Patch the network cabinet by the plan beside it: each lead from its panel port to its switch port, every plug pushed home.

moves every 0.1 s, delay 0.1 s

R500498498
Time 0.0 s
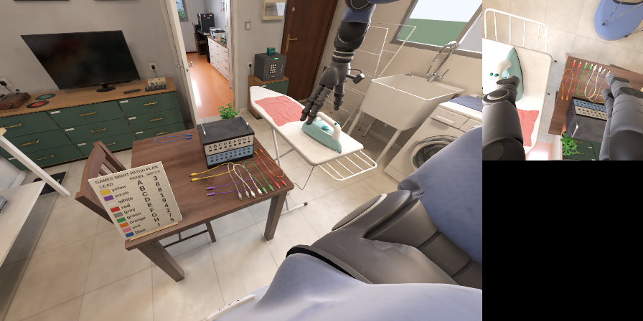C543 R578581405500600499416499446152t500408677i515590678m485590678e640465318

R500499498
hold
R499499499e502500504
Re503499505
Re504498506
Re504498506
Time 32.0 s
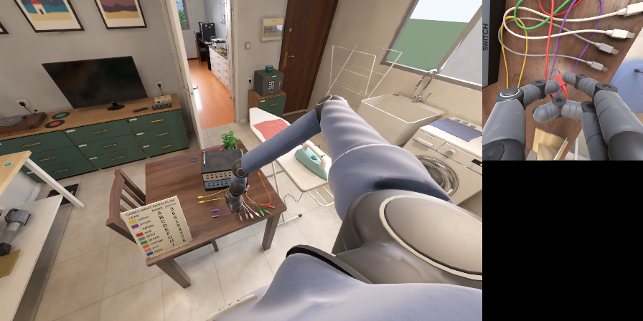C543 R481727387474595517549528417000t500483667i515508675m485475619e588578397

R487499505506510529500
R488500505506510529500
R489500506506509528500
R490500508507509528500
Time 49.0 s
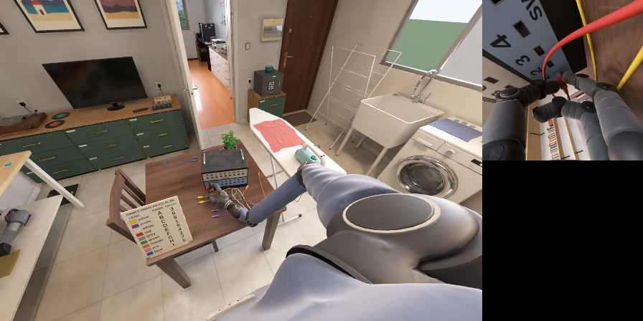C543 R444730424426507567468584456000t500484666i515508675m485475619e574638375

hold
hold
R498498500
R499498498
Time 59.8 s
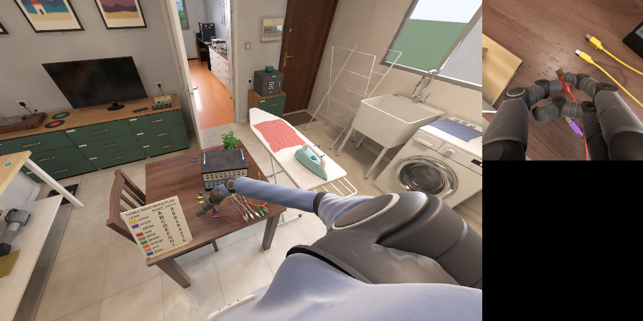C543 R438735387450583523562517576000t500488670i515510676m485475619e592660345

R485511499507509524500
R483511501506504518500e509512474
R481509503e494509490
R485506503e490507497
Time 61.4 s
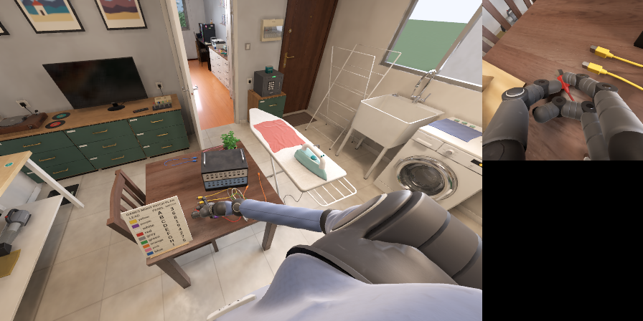C543 R429741390433567533563527573000t500486670i515507675m485475619e594667334

Rt500496498
R499505496500500500500t500500497
Rt500506496
Rt500512494
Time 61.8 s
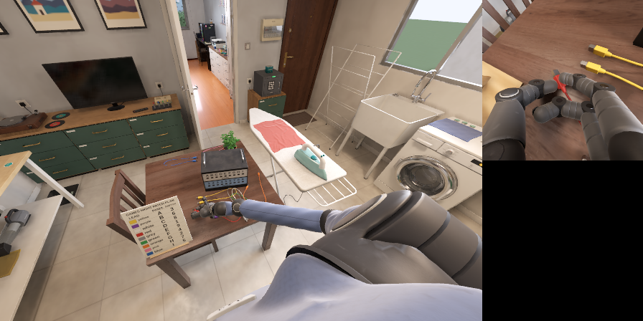C543 R429742390433567533563527572000t500479669i515502672m485475619e594667333

R500503496t500502497i500508504
Rt500490498i500515505
Ri500518506
Rt500489498i500517505
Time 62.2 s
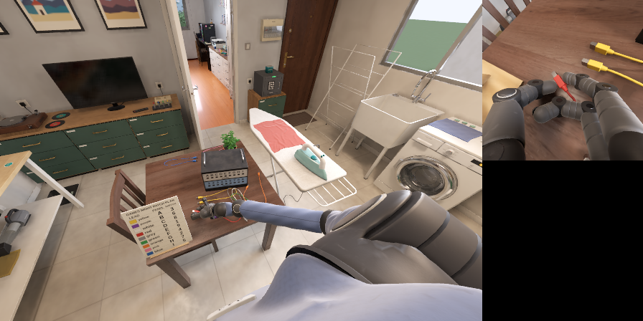C543 R429743389433567533563528572000t500473667i515511676m485475619e594668333

Rt500496501i500518505
Rt500500502i500519505
R500501499500500499500t500502503i500519505
Rt500502502i500519504
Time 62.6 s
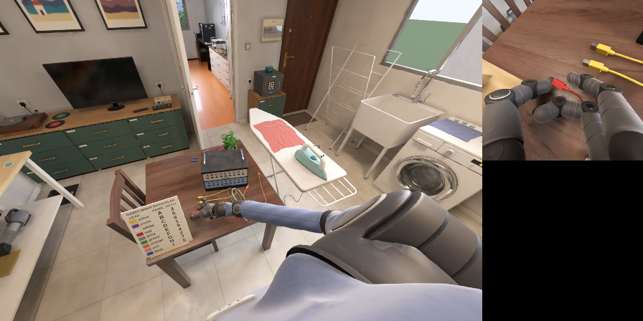C543 R429743389433567533563527573004t500470668i515517677m485475619e594668333

Ri500519504
Rt500501501i500519504
Rt500500501
Ri500516504
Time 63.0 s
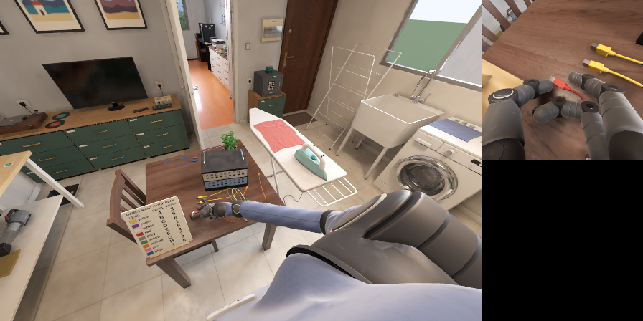C543 R429742389433567533563527573004t500471670i515520677m485475619e594668333

Ri500515504
R501501500i500513504
R501493500i500512504
R500482499i500511504e505493508
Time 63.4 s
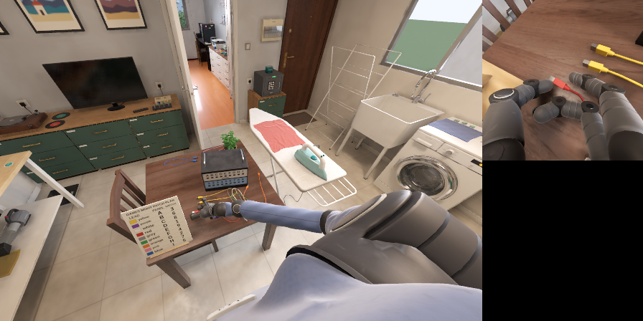C543 R430741389433567533563527573007t500470670i515525679m485475619e594667333

R499475499i500504502e505492510
R500474499t500501499i500493498e505492508
R499482498i500491497e503495505
R499490499t500502499i500492497
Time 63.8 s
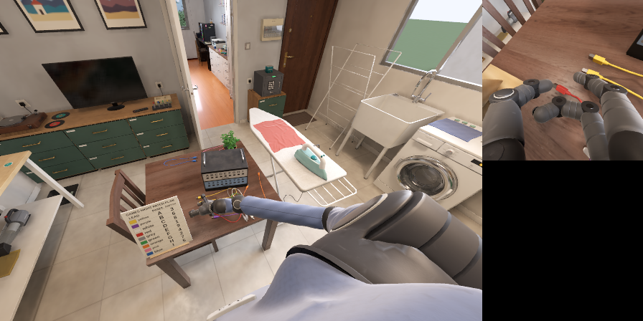C543 R430733389434567533564527572006t500471670i515525679m485475619e596665336

hold
hold
Ri500499500
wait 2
Rt500508499i500496500
hold
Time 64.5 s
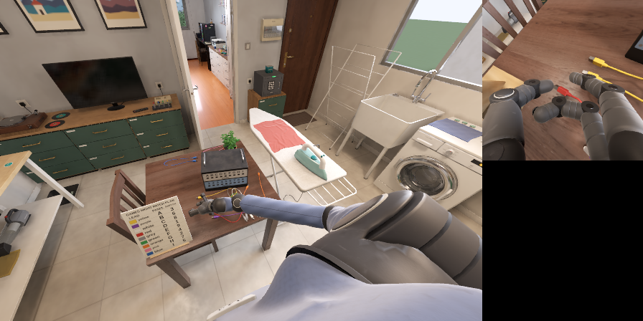C543 R429732389434567533563527572003t500472669i515521678m485475619e596664336

Ri500496500
Rt500502500
hold
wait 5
R499499498 B500499500
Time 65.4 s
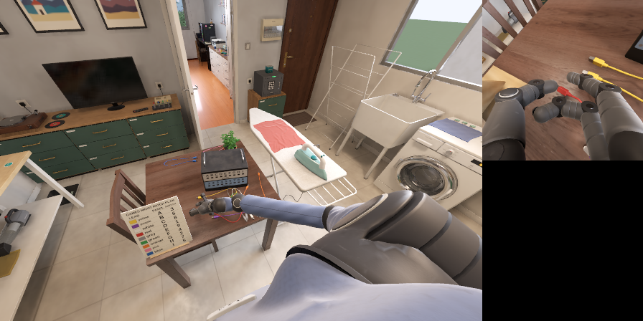C543 R429732389434567533563527572000t500480669i515516678m485475619e596664336

R498499498 B499498500
R497499498 B499497500
R496498497 B499496500
R495498497 B499495500
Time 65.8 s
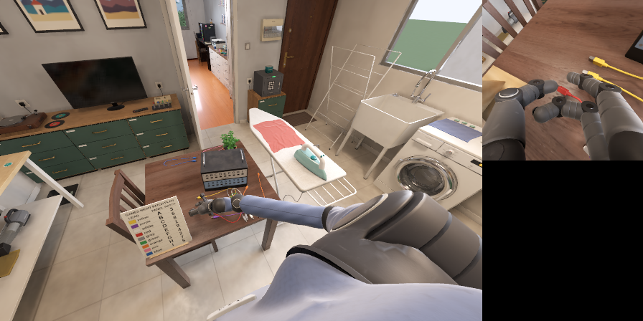C543 R428732389434567533563527572000t500480669i515516678m485475619e595665336

R493499497 B498494500
R493499497 B498494500
R493499496 B498493500
R492499496 B498491500
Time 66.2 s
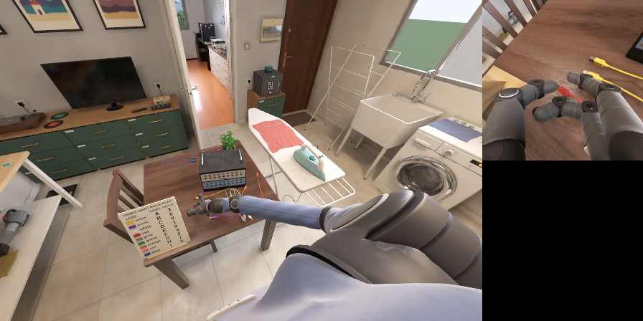C543 R426732388434567533563527572000t500480669i515516678m485475619e593666336

R490499496 B498490500
R490498496 B497490500
R488499495 B497489500
R488499494 B497488500
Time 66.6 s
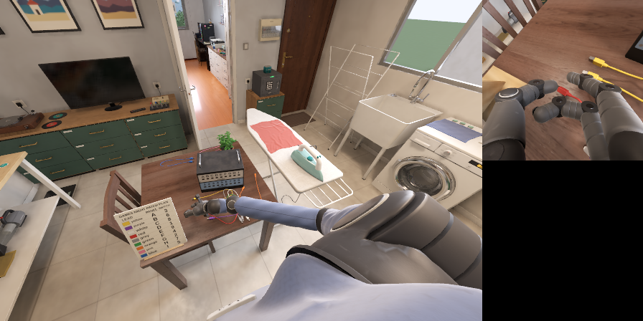C543 R421732386434567533563527572000t500480669i515516678m485475619e589668335

R487499495e490503502 B496488499
R487498496e490502503 B496487499
R486498495e489503501 B496486500
R486499495e488504500 B496486500
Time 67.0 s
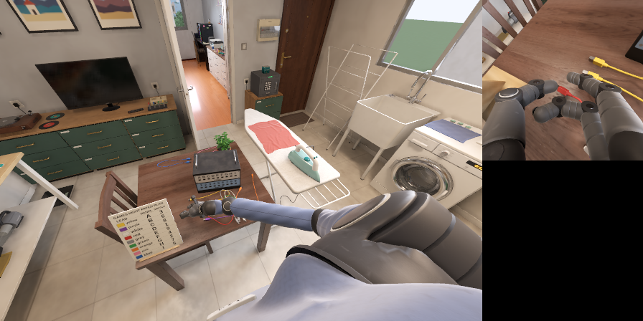C543 R416732385434567533563527572000t500480669i515516678m485475619e584670335

R485499494 B496485500
R484498493 B496484500
R484498494 B496484500
R485499494 B496484500
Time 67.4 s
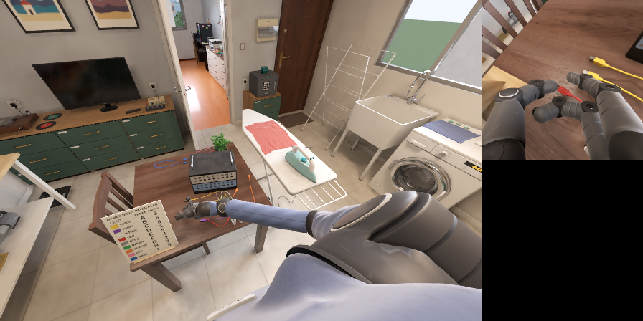C543 R410732383434567533563527572000t500480669i515516678m485475619e579672335

R484499494 B496484500
R483499494e486503501 B495484500
R483498494e486502502 B495483500
R483498493e485503500 B495483500
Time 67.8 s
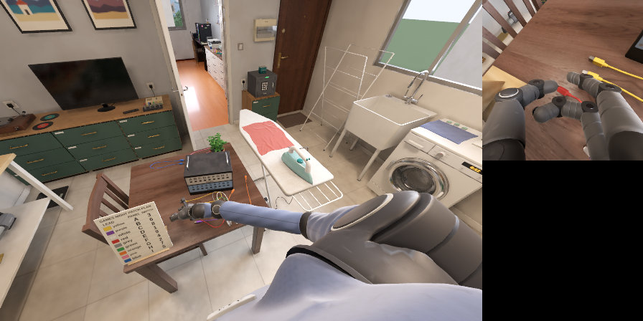C543 R403732381434567533563527573000t500480669i515516678m485475619e573674334

R483499493e485504499 B495483499
R483499494e485504500 B495483499
R483498494e485504499 B496483500
R483498494e485503499 B496483500
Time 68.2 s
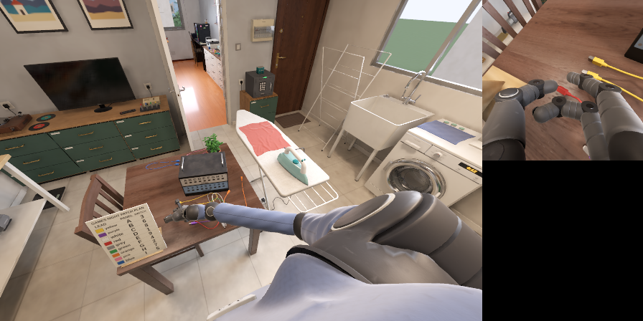C543 R395732378434567533563527572000t500480669i515516678m485475619e566675334

R483499494e485502499 B495483500
R483499493e485503499 B495483500
R484498493e485503499 B496483500
R485498494e486502499 B496484500
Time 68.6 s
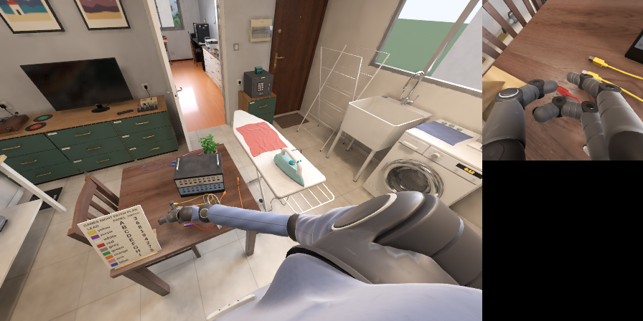C543 R389732376434567533563527572000t500480669i515516678m485475619e560677333

R484499494e485502499 B496485500
R485499494e486502499 B496485500
R485499494e487502499 B496485500
R486498494e487501499 B496486500
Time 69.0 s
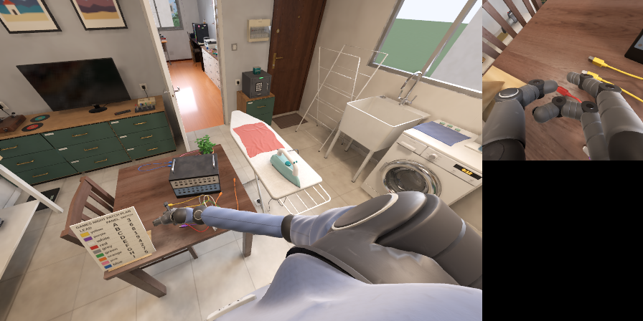C543 R382732374434567533563527572000t500480669i515516678m485475619e554678333

R487499494e487501499 B496486499
R488499496 B496487499
R488499496 B496488500
R488498495 B497489500
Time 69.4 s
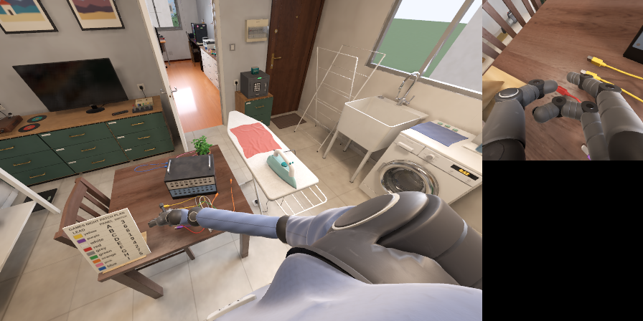C543 R377732372434567533563527572000t500480669i515516678m485475619e548678332

R488498495 B497489500
R490499496 B497490500
R491499496 B498491500
R492499496e492499502 B498491500
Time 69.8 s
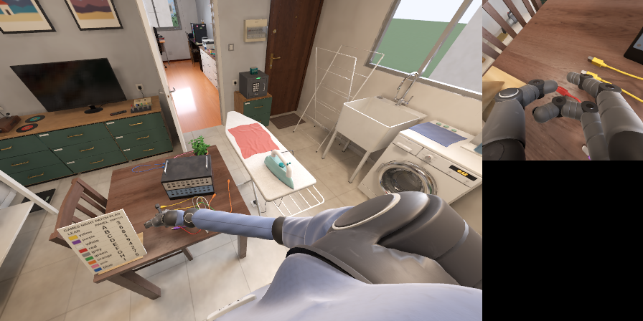C543 R373732371434567533563527573000t500480669i515516678m485475619e544679331

R493499496 B498492500
R494499497 B498493500
R495499497 B498495500
R495498498 B499496500
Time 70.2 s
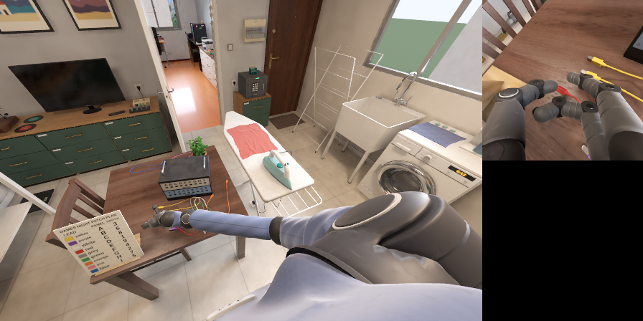C543 R370732370434567533563527573000t500480669i515516678m485475619e542679331

R496498498 B499496500
R497499498
B500498500
R499499498
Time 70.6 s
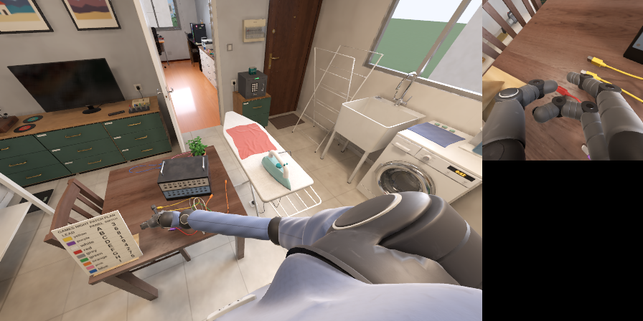C543 R369732370434567533563527572000t500480669i515516678m485475619e541679331

hold
hold
hold
R500495499508491497500
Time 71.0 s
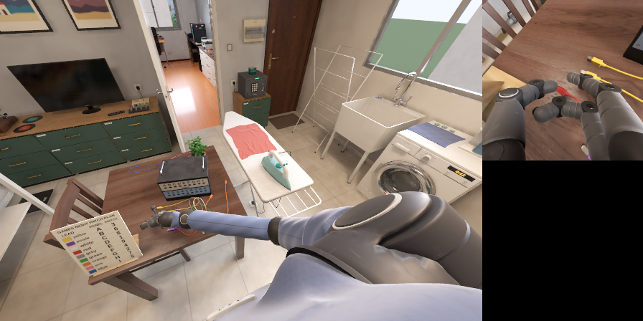C543 R369732370434567533563527572000t500480669i515516678m485475619e541679331

R500492499515482495500
R500491501519478494500e507479535
R500494500520478493500e506478536
R500494500520478493500e504477534
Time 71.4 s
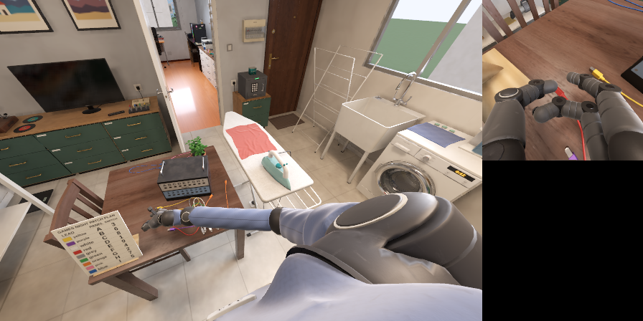C543 R369730370430565531541501591000t500480669i515516678m485475619e543671344

R500494498520478493500e503478531
R500494499521478494500e503477530
R500495499521478494500
R501495500521479493500
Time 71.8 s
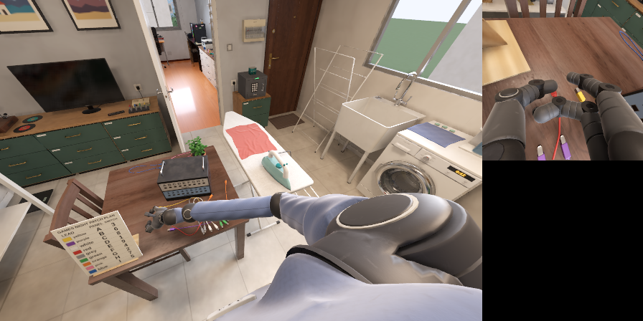C543 R369728370427562528510469595000t500480669i515516678m485475619e545662356

R500495499521478493500
R500495499521479494500e497476526
R500495500521479494500
R500495499522480494500
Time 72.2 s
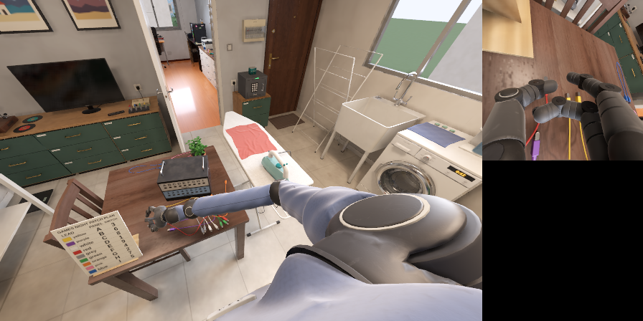C543 R369726369424561525479442578000t500480669i515516678m485475619e544652366

R500496499522480494500
R500496499522480494500
R500495499522480494500e493475521
R500496499522480494500
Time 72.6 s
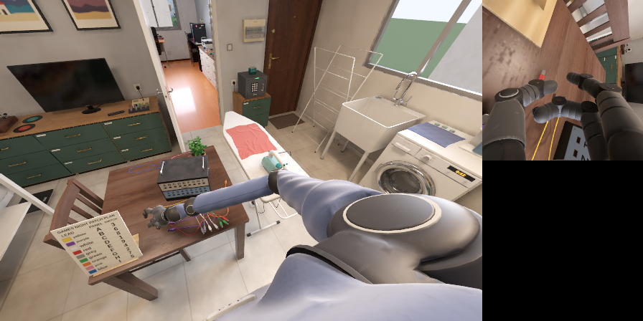C543 R370725369423559522455423546000t500480669i515516678m485475619e542643374

R499495499523480494500
R500496499523481494500
R500495499523481494500e490477516
R500496499523481494500e489476516
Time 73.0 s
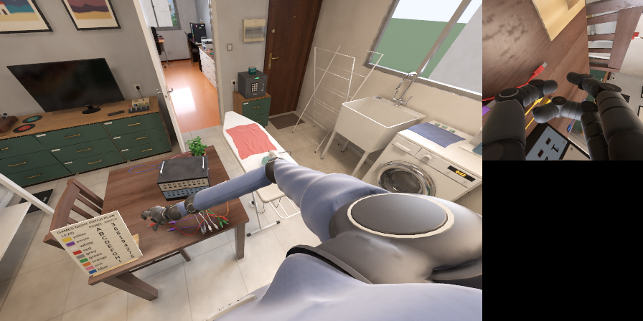C543 R370724369421559520441420503000t500480669i515516678m485475619e538634381

R499496499523481495500e489477515
R500497498523481495500e489478513
R500496499523481495500
R500496499523481494500
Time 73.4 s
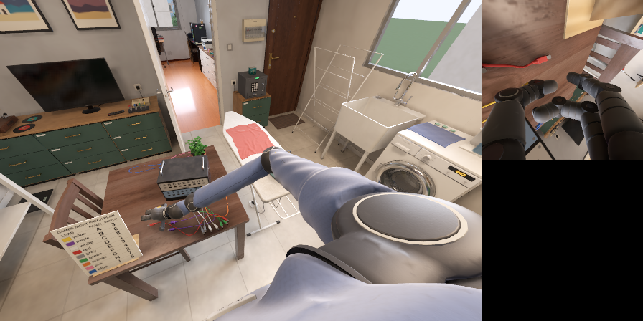C543 R370723369420557518441430459000t500480669i515516678m485475619e534624387

R500496499523481494500
R499496498524482495500e485478510
R500497498524482495500e484477510
R500497499523482495500
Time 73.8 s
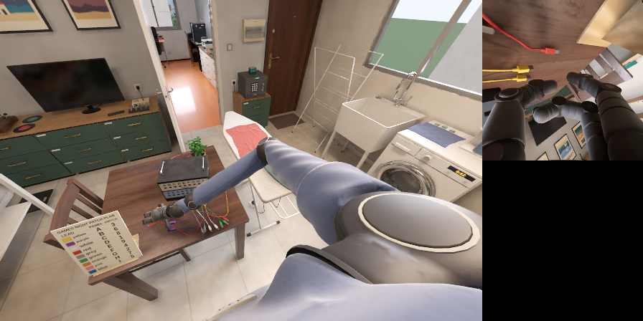C543 R370722369420557516453455424000t500480669i515516678m485475619e528615391

R500497499523481495500
R500496499524481495500
R500496499524482495500e481477506
R500497498524482495500e481475506
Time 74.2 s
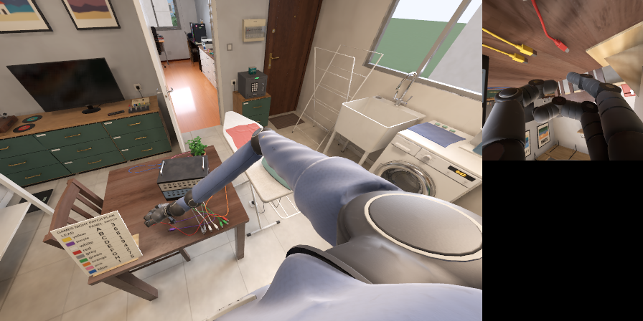C543 R370721369419557514475489404000t500480669i515516678m485475619e521605394

R500497499524482495500e488486503
R500498499524481495500e496493502
R500497499523482496500e500498501
R500496499524481496500e499497501
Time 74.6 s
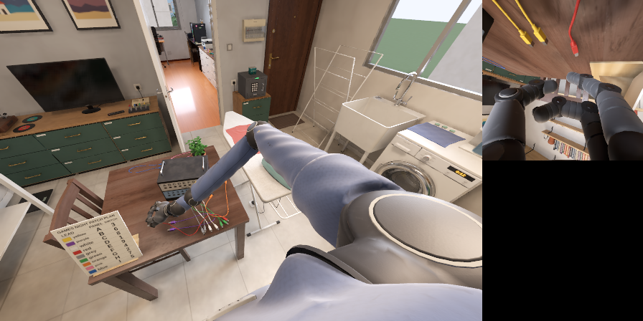C543 R370720369419557513502524403000t500480669i515516678m485475619e518601395

R500497499524481495500e500500500
R500498499524482496500e499499500
R501499498524482496500e499500500
R500497498524481496500e499497501
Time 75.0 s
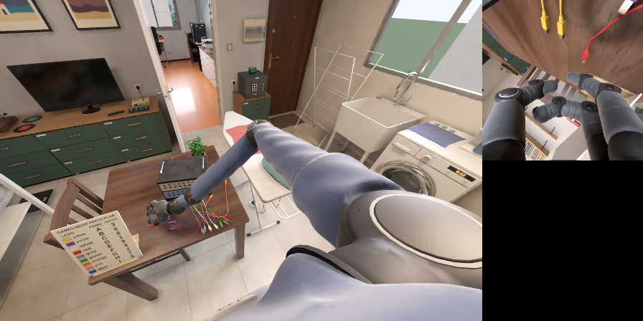C543 R371720369419558511529555422000t500480669i515516678m485475619e518599396

R500498499523481496500e501498501
R500498499523482496500e502500500
R501498499524482496500e505503500
R500497499524481496500e498496501
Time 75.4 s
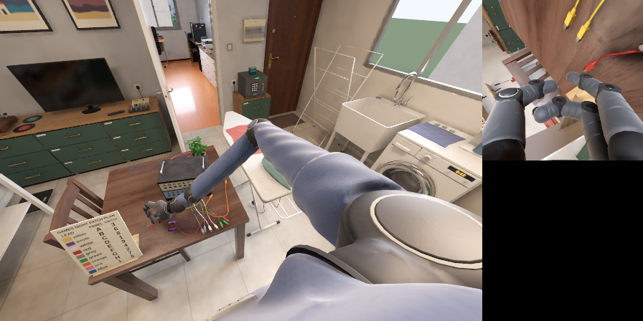C543 R371719369420559509550575456000t500480669i515516678m485475619e519599396

R500499499524481496500e497495501
R499497499524481496500e497495501
R501499498523481496500e500498501
R500498499523481496500e499496501
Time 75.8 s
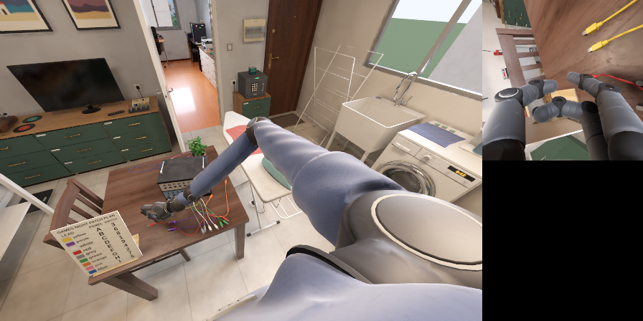C543 R371719369421560507560580499000t500480669i515516678m485475619e518597397

R501498500523480496500e499499500
R500498499523480496500e499496501
R501499499523480496500e500497501
R500498498523480497500e499496501
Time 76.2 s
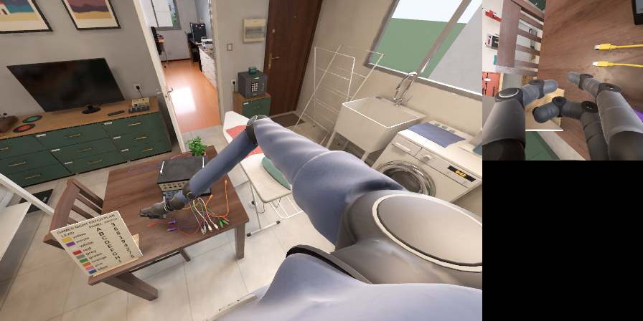C543 R371719369422562505558569543000t500480669i515516678m485475619e518595397

R500498499523480497500
R500498498522480496500
R500497499522480496500
R501498499522480496500
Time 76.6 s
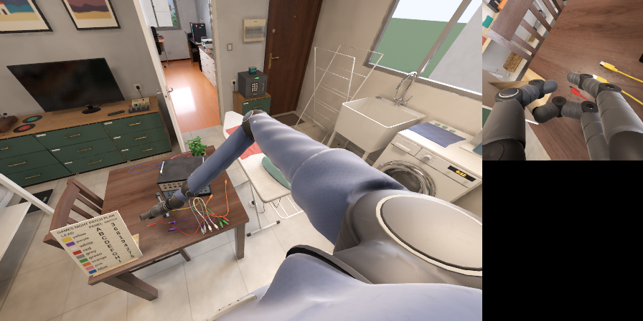C543 R372719369424564503542546578000t500480669i515516678m485475619e512588398

R501499499521480497500
R504508499517484498500
R508518498511489498500
R507515498505495499500
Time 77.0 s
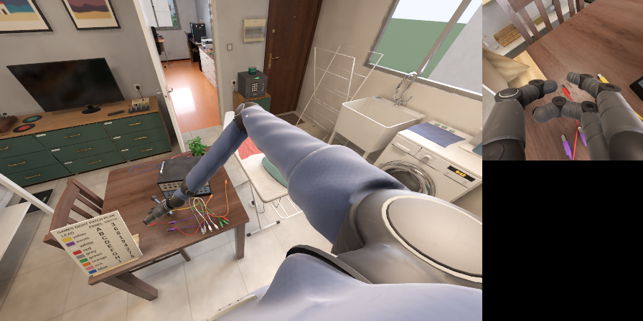C543 R374723369425566501523524594000t500480669i515516678m485475619e506583397

hold
hold
hold
R500513499
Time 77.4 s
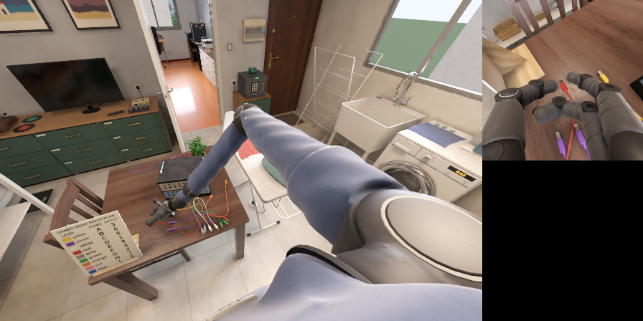C543 R374724369425566501522523595000t500480669i515516678m485475619e506584397

R500525499
R501522498
R500507499
hold
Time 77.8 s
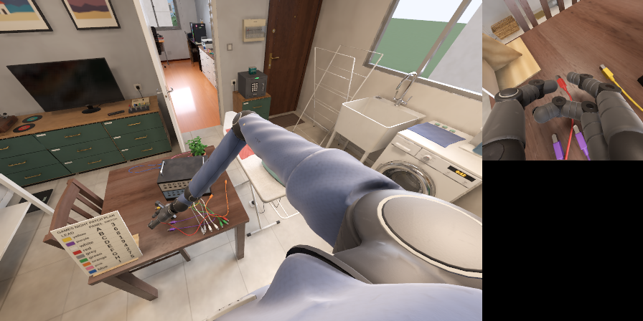C543 R375732369425566501522523595000t500480669i515516678m485475619e505590395

R500499498
hold
hold
hold
R500512498500504500500
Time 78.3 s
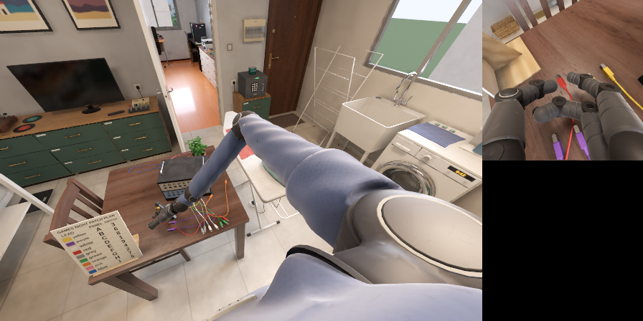C543 R375732369425566501522523595000t500480669i515516678m485475619e505590395

R501524497501507500500
R501524496
R500515498e495512494
R495507498500501500500
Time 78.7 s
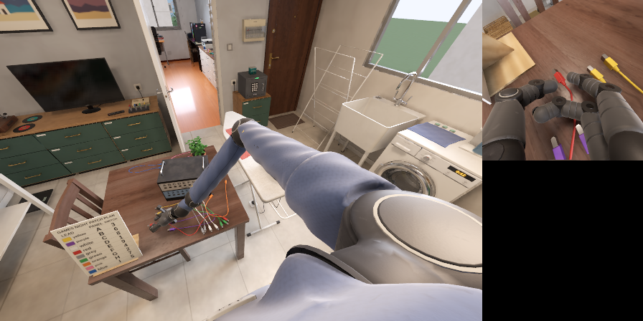C543 R375740369425566506528522593000t500480669i515516678m485475619e503598392

R490502496
R488499495
R490499496
R494499497
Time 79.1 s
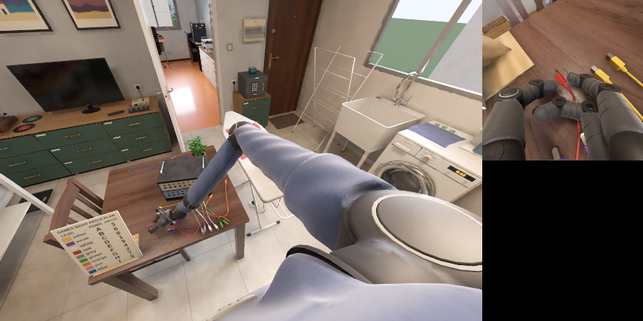C543 R371742368425566506528523593000t500480669i515516678m485475619e500599391

R497499498
R498499499
hold
hold
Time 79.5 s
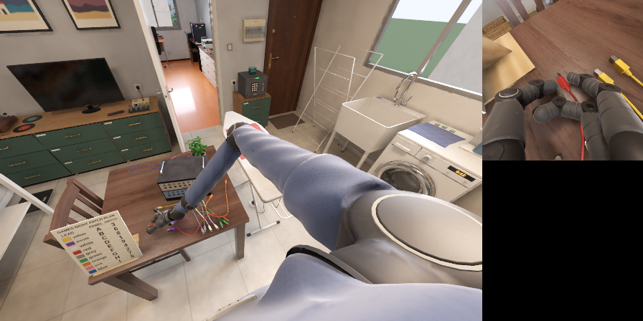C543 R370742367425566507528523593000t500480669i515516678m485475619e499600390

hold
R500499499500496500500
R500500499500493500500
R500501499500492500500
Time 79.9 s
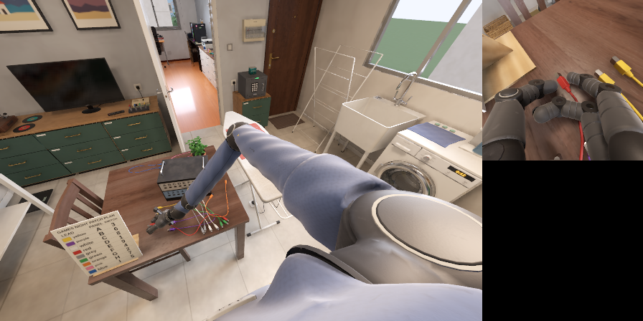C543 R370742367425566503524523595000t500480669i515516678m485475619e499599390

R500502499500492500500
hold
R501499499500498499500
hold
